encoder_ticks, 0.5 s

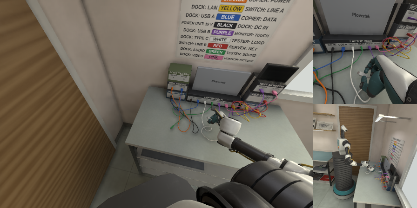R joints -31 56 101 0 -41 119, 374 -528 848, 44 17 -88, 40 -92 2, 2, tips 18 34 107, 18 57 109, 7 45 63, -10 42 56, -22 42 51. Torso joints 396. Base. Head -21 47. Camera 69 -36 1498, 63 -25 -73, -37 -93 0
1699,2682,3196,2045,1579,3397,2,18,34,107,18,57,109,7,45,63,-10,42,56,-22,42,51,396,0,0,2048,1804,2578

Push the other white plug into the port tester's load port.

2035,2407,3265,1912,1133,3246,0,21,56,93,23,37,94,7,45,63,-11,42,56,-21,41,52,396,0,0,2048,1803,2578
